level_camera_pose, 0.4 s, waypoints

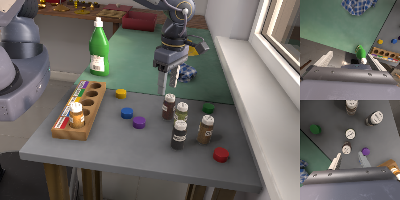R 80 345 654, 0 100 0, -58 0 -82, 53. L -99 148 1034, 0 100 0, 13 0 -99, 110. Base. Camera 1259, 4 52 86, 100 -8 0
R520586413500600500442500418053 L475537509500600500513500401110 B500500500

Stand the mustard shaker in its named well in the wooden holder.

R523588415500600500439500421053
